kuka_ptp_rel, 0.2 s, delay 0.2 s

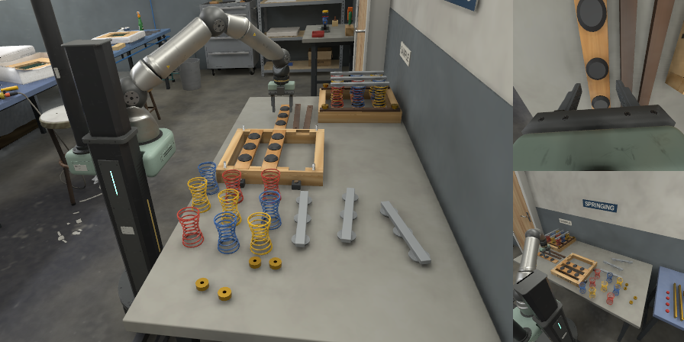R joints 58 53 16 75 -16 54 -39, 459 -472 54, 0 1 -100, 1 -100 -1, 65. Torso joints 490. Base. Camera -1129 -676 628, 86 18 -48, 18 -98 -6

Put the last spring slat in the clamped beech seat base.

PTP_REL {A1 -0.32, A2 0.42, A3 -0.04, A4 -0.59, A5 -0.01, A6 0.16, A7 0.17}
